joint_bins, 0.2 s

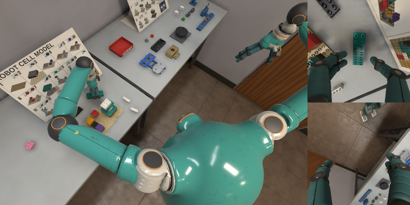R joints 104 102 -59 110 119 -112 -27, 333 -383 344, 1 0 -100, 40 92 0, 126, tips 0 -75 146, 12 74 147, -12 74 147. L joints 74 68 -63 78 -92 85 24, 535 369 50, 0 0 -100, 100 -3 0, 55, tips 0 37 146, 12 -36 147, -12 -36 147. Torso joints 474. Base. Camera 26 295 875, 38 -24 -89, -32 -94 12

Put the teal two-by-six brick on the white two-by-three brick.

128 128 128 128 128 128 128 255 128 128 128 128 128 128 128 128 128 124 126 127 126 126 123 126 94 128 126 128 128 129 128 128 129 128 128 128 128 128
